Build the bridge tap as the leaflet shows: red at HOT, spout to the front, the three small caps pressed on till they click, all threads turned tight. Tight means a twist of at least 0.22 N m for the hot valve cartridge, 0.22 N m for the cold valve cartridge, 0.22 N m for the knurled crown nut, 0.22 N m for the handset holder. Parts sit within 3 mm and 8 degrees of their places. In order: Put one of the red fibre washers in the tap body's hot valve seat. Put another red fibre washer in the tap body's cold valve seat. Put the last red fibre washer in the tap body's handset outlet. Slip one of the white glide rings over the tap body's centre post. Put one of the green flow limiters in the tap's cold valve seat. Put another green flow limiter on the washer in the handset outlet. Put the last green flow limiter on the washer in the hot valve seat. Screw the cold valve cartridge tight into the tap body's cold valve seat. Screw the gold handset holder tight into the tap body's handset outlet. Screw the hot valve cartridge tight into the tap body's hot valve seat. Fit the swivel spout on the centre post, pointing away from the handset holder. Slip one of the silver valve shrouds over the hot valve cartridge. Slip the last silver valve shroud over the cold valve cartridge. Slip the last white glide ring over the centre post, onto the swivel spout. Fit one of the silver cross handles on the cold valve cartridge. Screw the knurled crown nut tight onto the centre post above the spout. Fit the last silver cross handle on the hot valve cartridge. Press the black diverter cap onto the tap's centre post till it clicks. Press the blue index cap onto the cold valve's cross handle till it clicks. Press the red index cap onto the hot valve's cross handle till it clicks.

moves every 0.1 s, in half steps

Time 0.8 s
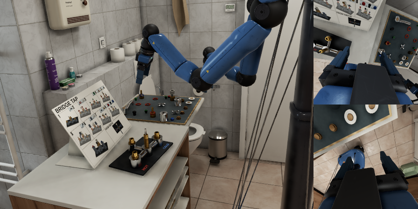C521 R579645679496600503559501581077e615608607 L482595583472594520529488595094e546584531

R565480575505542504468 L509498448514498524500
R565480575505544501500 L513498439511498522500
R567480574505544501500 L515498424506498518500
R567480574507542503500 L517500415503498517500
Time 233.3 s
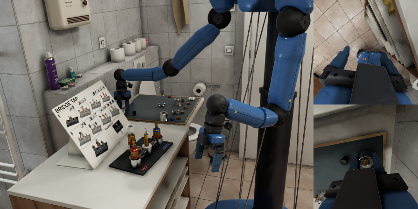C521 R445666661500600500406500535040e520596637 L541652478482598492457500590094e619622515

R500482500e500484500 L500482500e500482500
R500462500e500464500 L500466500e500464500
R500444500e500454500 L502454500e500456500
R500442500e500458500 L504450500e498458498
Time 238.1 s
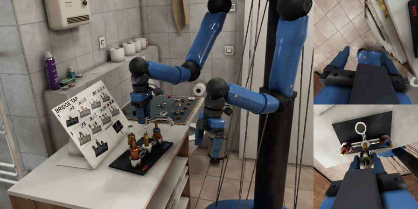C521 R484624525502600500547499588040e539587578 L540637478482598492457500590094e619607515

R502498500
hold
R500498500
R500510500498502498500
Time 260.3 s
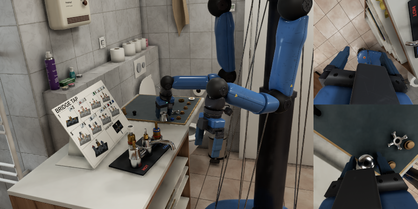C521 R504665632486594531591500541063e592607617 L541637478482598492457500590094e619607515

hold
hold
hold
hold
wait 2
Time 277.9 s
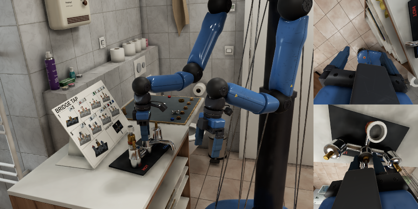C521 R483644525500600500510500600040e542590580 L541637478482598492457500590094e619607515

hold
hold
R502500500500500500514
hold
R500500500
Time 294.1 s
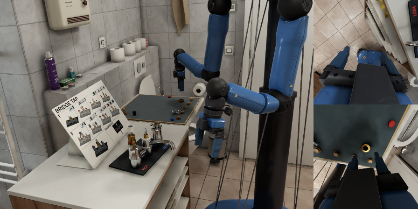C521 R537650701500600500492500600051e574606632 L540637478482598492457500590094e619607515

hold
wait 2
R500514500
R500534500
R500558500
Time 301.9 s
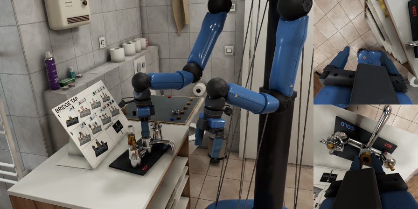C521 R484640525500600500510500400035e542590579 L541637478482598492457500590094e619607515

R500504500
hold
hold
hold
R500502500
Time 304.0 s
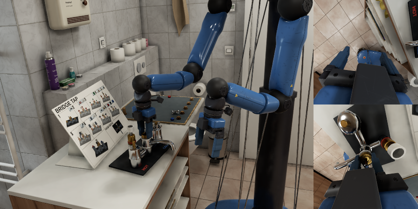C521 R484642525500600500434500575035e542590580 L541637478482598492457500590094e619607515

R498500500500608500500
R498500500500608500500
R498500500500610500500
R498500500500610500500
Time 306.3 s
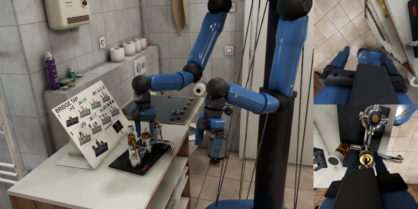C521 R484642525500600500599500486048e542590579 L541637478482598492457500590094e619607515

R500498500500414500500
R500498500500396500500
R500500500500392500500
R500500500500390500500
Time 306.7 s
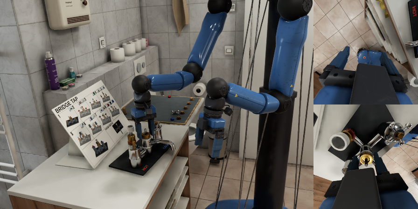C521 R484642525500600500583500555048e542590579 L541637478482598492457500590094e619607515

R500500500500390500500
R500498502500392500500
R500498502500392500500
R500500500500392500500
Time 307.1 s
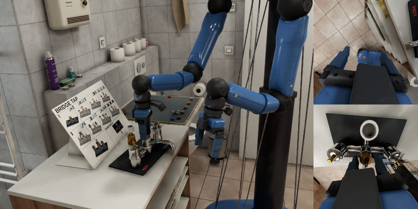C521 R483642525500600500515500599048e542590579 L541637478482598492457500590094e619607515

R502500500500392500500
R502500500500390500500
R500500500500390500500
R500500500500392500500
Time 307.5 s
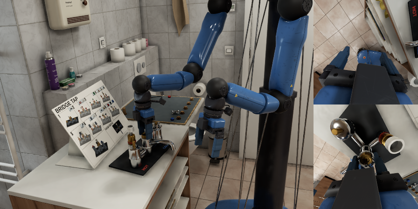C521 R484642525500600500437500578048e542590580 L541637478482598492457500590094e619607515

R500498500500392500500
R500500500500392500500
R500500500500392500500
R500500502500390500500
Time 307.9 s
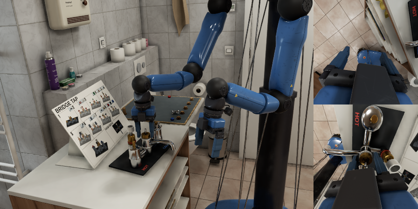C521 R484642525500600500400500506048e542590580 L541637478482598492457500590094e619607515

R500498500500390500500
R500498500500392500500
R500500500500392500500
R502500500500392502500
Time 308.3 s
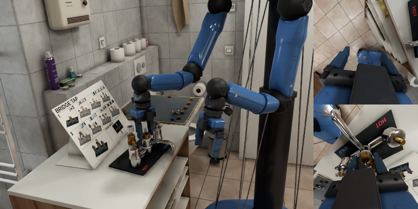C521 R483642525501600500428500431048e542590579 L541637478482598492457500590094e619607515

R500498500500392502500
R500500500500390500500
R500500502500398500500
R500500500500438500500
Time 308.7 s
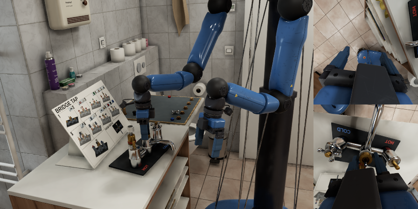C521 R484642525500600500501500400048e542590580 L541637478482598492457500590094e619607515

R500498500500478500500
hold
R502500500500500500476
hold
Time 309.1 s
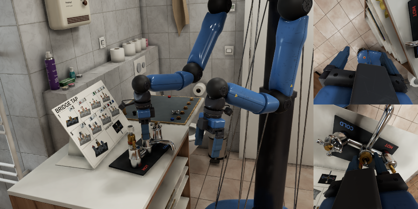C521 R484642525500600500511500401048e542590579 L541637478482598492457500590094e619607515

hold
hold
hold
hold
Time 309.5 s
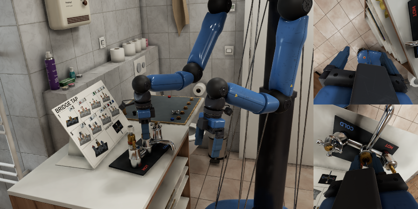C521 R484642525500600500510500401037e542590579 L541637478482598492457500590094e619607515

R500498500500508500500
R500498500500546500500
R500498500500588500500
R500498500500606500500
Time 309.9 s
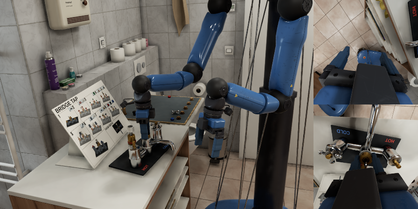C521 R484642525500600500476500403037e542590580 L541637478482598492457500590094e619607515

R500498500500608500500
R500498500500610500500
R500498500500610500500
R500498500500608500500
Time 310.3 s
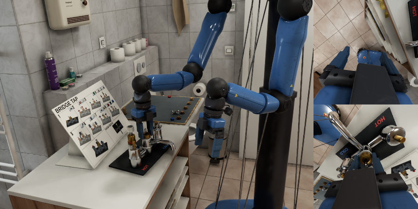C521 R484642525500600500412500452037e542590580 L541637478482598492457500590094e619607515

R500498500500608500500
R500498500500610500500
R500498500500610500500
R500498500500608500500
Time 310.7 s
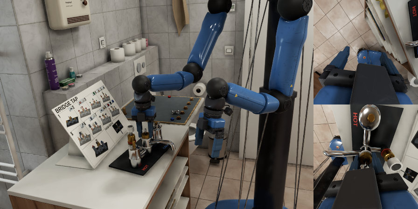C521 R484642525500600500406500533037e542590580 L541637478482598492457500590094e619607515

R500498500500608500500
R500498500500608500500
R498498500500610500500
R498498500500610500500
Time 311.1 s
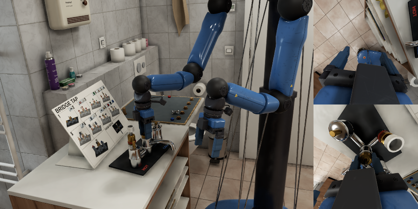C521 R484642525500600500460500592037e542590580 L541637478482598492457500590094e619607515

R498498500500608500500
R498498500500608500500
R498498500500610500500
R498498500500610500500
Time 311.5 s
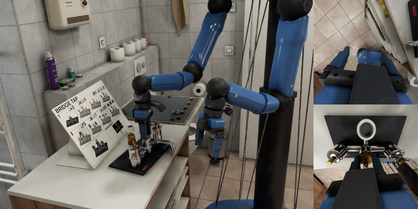C521 R484642525500600500541500591037e542590580 L541637478482598492457500590094e619607515

R498498500500608500500
R498498500500608500500
R498496500500610500500
R498496500500610500500
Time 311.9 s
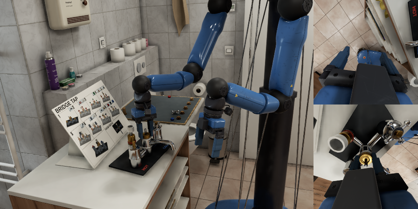C521 R484642525500600500595500532037e542590580 L541637478482598492457500590094e619607515

R500496500500602500500
R500496500500562500500
R500496500500522500500
hold
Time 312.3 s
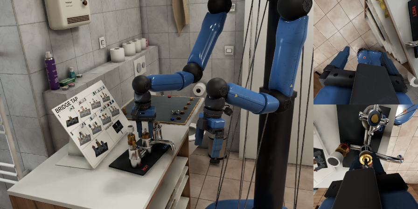C521 R484642525500600500599500483037e542590580 L540637478482598492457500590094e619607515

hold
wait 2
R500496500500498500511
hold
R500496500500500500500
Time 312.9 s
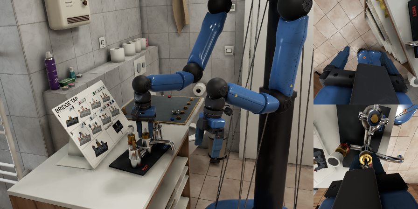C521 R484642525500600500599500484038e542590580 L540637478482598492457500590094e619607515

hold
hold
hold
R500502502502476500500
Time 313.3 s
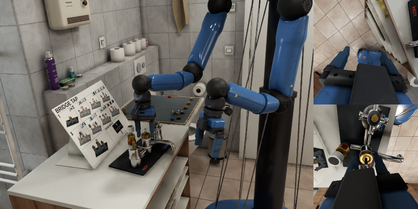C521 R484642525500600500599500486048e542590580 L541637478482598492457500590094e619607515

R500502502500432500500
R500500500500400500500
R502498500500392500500
R502498500500392500500
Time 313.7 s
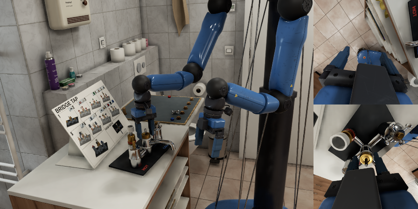C521 R484642525500600500583500555048e542590580 L541637478482598492457500590094e619607515

R500500500500392500500
R500500500500390500500
R500500500500390500500
R500500502500392500500
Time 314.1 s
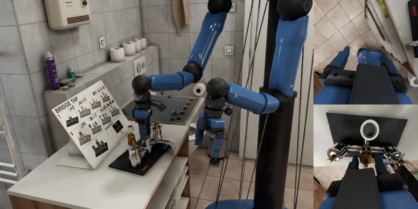C521 R484642525500600500515500599048e542590580 L541637478482598492457500590094e619607515

R500500502500392500500
R500498500500392500500
R500498500500392500500
R502500500500390500500
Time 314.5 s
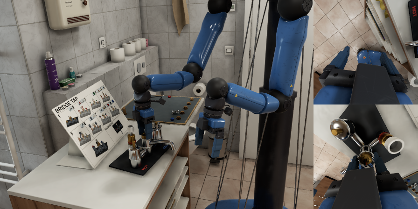C521 R483642525500600500437500578048e542590580 L541637478482598492457500590094e619607515

R502500500500390500500
R500500500500392500500
R500498500500392502500
R500498500500392502500
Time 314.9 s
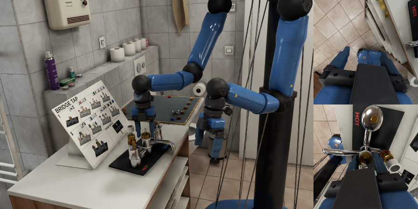C521 R484642525500600500400500506048e542590580 L541637478482598492457500590094e619607515

R500500500500392500500
R500500500500392500500
R500498500500390500500
R500498500500390500500
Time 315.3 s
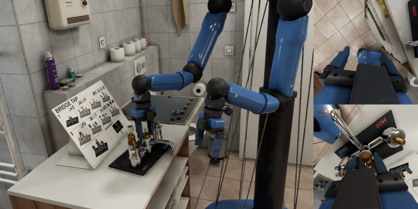C521 R484642525500600500428500430048e542590580 L541637478482598492457500590094e619607515

R500500500500392500500
R500500502500392500500
R500498500500392502500
R500498500500416502500
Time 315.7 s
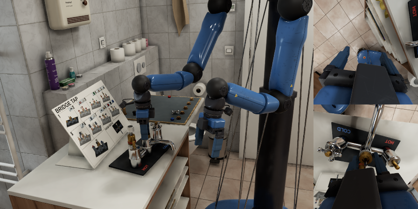C521 R483642525500600500500500400048e542590579 L541637478482598492457500590094e619607515

R502500500500460500500
hold
hold
R500500500500500500476
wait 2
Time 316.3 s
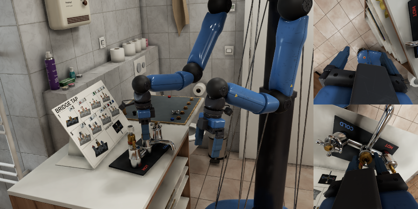C521 R484642525500600500510500401048e542590579 L541637478482598492457500590094e619607515

hold
hold
hold
R500498500500526500500
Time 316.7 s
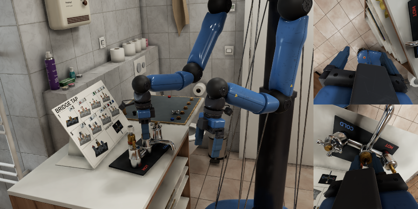C521 R484642525500600500510500401037e542590579 L541637478482598492457500590094e619607515

R500498500500570500500
R500498500500598500500
R500498500500606500500
R500498500500608500500
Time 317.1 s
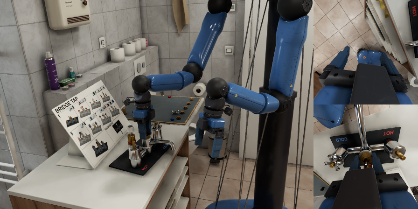C521 R484642525500600500448500415037e542590579 L541637478482598492457500590094e619607515

R500498500500610500500
R500498500500610500500
R500498498500610500500
R500498498500608500500
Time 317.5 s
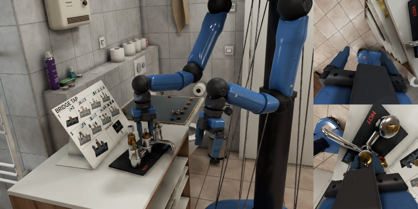C521 R484642525500600500402500482037e542590580 L541637478482598492457500590094e619607515

R500498498500608500500
R500498498500610500500
R500498498500610500500
R498498498500608500500
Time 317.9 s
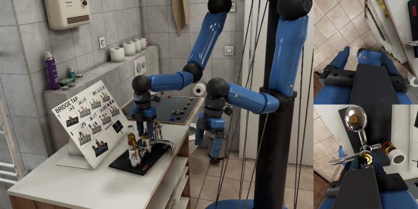C521 R484642525500600500420500560037e542590580 L541637478482598492457500590094e619607515

R498498498500608500500
R498498500500610502500
R498498500500610502500
R498498500500608500500
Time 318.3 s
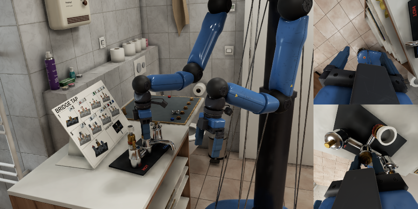C521 R484642525500600500490500600037e542590580 L541637478482598492457500590094e619607515

R498498500500608500500
R498496500500610500500
R498496500500610500500
R498496500502608500500
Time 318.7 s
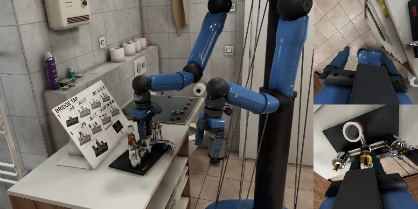C521 R484642525500600499567500574037e542590580 L541637478482598492457500590094e619607515

R498496500502608500500
R498496500500610500500
R498496500500610500500
R498496500500584500500
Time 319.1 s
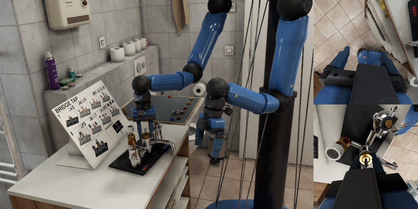C521 R484642525500600500600500501037e542590580 L541637478482598492457500590094e619607515

R500496500500540500500
hold
hold
R500496500500500500511
hold
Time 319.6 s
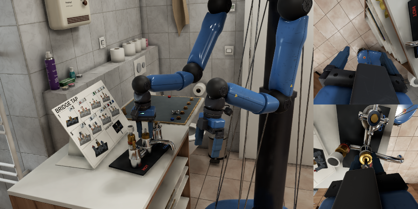C521 R484642525500600500599500483037e542590580 L540637478482598492457500590094e619607515

hold
hold
R500498502
hold
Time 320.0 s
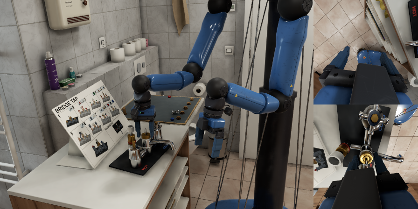C521 R483642525500600500599500483048e542590579 L541637478482598492457500590094e619607515

R502502502500492500500
R502500500500454500500
R500500500500414500500
R500500500500394500500
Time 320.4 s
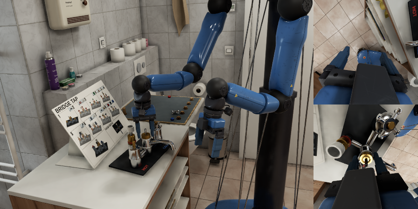C521 R484642525500600500596500527048e542590580 L541637478482598492457500590094e619607515

R500500500500390500500
R500498500500392500500
R500498500500392500500
R500498500500392500500
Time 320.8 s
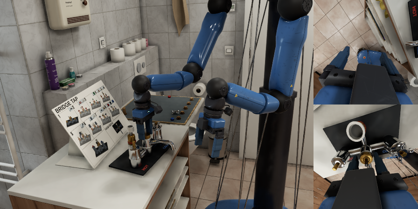C521 R483642525500600500545500589048e542590579 L541637478482598492457500590094e619607515

R502500502500392500500
R502500502500390500500
R500500500500390500500
R500500500500392500500
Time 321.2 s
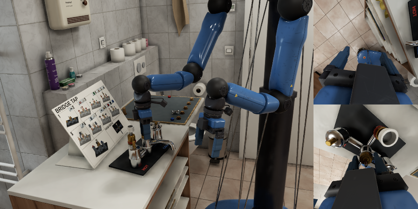C521 R484642525500600500464500593048e542590580 L541637478482598492457500590094e619607515

R500500500500392500500
R500498500500392500500
R500498500500390500500
R500500500500390500500
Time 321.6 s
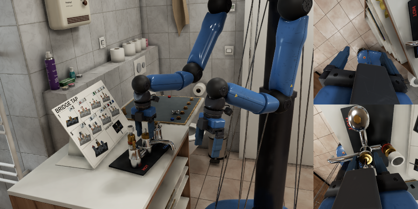C521 R484642525500600500407500536048e542590579 L541637478482598492457500590094e619607515

R500500500500392500500
R500498500500392500500
R500498500500392500500
R500500500500392500500
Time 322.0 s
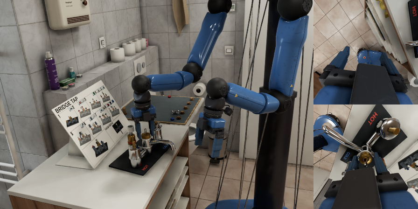C521 R483642525500600500410500456048e541590579 L541637478482598492457500590094e619607515

R502500500500390500500
R502500500500390500500
R500500502500392500500
R500498502498392500500
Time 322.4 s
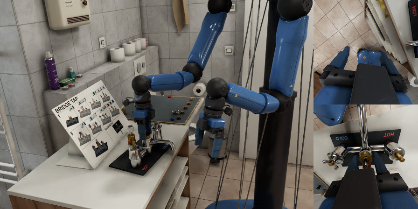C521 R484642525500600500472500404048e542590579 L541637478482598492457500590094e619607515

R500498500498398500500
R500500500500438500500
R500500500500478500500
hold
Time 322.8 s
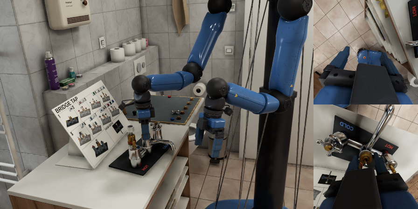C521 R484642525500600500511500401048e542590579 L541637478482598492457500590094e619607515

R500500500500502500476
hold
hold
hold
